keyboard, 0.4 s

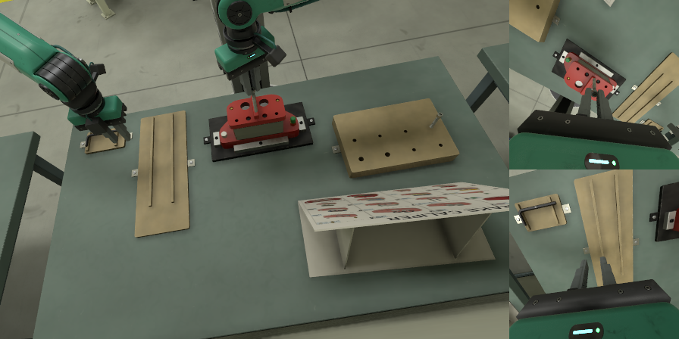R -415 589 416, 0 100 0, 99 0 13, 24. L -62 500 466, 0 100 1, -86 0 -52, 11. Base. Camera 1541, -10 89 45, 99 11 0

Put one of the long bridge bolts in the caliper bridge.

L> a49 f16 w2 q25 x11
